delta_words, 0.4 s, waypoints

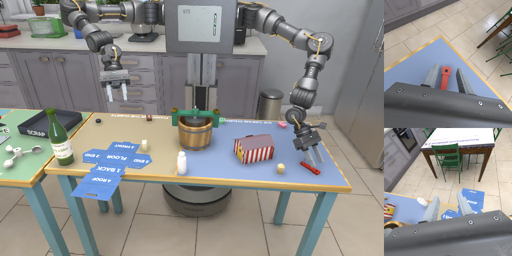R -276 402 864, 25 57 -78, -95 0 -30, 41. L 516 651 804, 37 73 -57, -84 0 -55, 42. Base. Camera 702, 0 52 85, 100 -1 0

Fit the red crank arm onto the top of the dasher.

R right 0 L right 7 down 33 near 10 ccw 1 B500500500
